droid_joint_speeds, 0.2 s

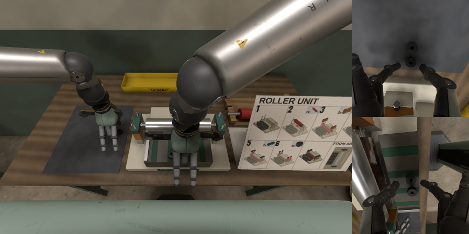R joints 128 10 -111 137 -54 17 35, 307 -24 106, 0 0 -100, -100 0 0, 46, tips 0 -34 145, 23 103 129, 0 30 147, -23 101 131. L joints 112 49 -125 122 -68 3 -21, 443 256 17, 0 0 -100, 100 0 0, 41, tips 0 29 145, 23 -103 129, 0 -29 147, -23 -101 130. Torso joints 713. Base. Head 0 55. Camera 128 2 558, 57 0 -82, 0 -100 0

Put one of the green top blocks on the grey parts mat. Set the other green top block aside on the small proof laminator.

[0.30, 0.19, 0.15, -0.08, -0.15, 0.53, -0.17, 0.60, 0.000, 0.003, 0.002, 0.000, 0.000, 0.000, 0.000, -0.005, 0.000, 0.000, 0.000, 0.000, 0.45, 0.05, 0.11, 0.12, -0.25, 0.43, 0.07, 0.70, 0.000, 0.000, 0.000, 0.000, 0.000, 0.000, 0.000, 0.000, 0.000, 0.000, 0.000, 0.000, 0.001, 0.000, 0.000, 0.00, 0.00, 0.00]
